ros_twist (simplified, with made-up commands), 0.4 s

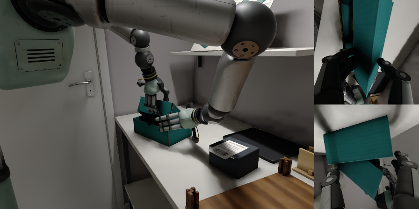R 537 -121 876, 22 90 -39, -96 27 8, 126, tips 0 -76 145, 23 74 147, 0 70 147, -23 89 139. L 537 -41 932, 35 -1 -94, 93 -7 35, 51, tips 0 35 145, 23 -33 147, 0 -33 147, -23 -32 147. Base. Camera -128 -653 1186, 70 67 -26, 68 -73 -6

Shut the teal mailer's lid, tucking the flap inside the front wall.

right_twist: {linear: {x: 0.000, y: 0.000, z: 0.000}, angular: {x: 0.00, y: 0.00, z: 0.00}}
right_gripper: {position: 0.126}
right_thumb: {thumb_x: 0.000, thumb_y: 0.000, thumb_z: 0.000}
right_index: {index_x: 0.000, index_y: 0.000, index_z: 0.000}
right_middle: {middle_x: 0.000, middle_y: 0.008, middle_z: -0.002}
right_ring: {ring_x: 0.000, ring_y: 0.000, ring_z: 0.000}
left_twist: {linear: {x: -0.022, y: 0.001, z: -0.043}, angular: {x: -0.03, y: -0.27, z: -0.03}}
left_gripper: {position: 0.051}
left_thumb: {thumb_x: 0.000, thumb_y: -0.004, thumb_z: 0.000}
left_index: {index_x: 0.000, index_y: 0.000, index_z: -0.003}
left_middle: {middle_x: 0.000, middle_y: -0.001, middle_z: -0.003}
left_ring: {ring_x: 0.000, ring_y: -0.002, ring_z: -0.003}
cmd_vel: {linear: {x: 0.000, y: 0.000}, angular: {z: 0.000}}
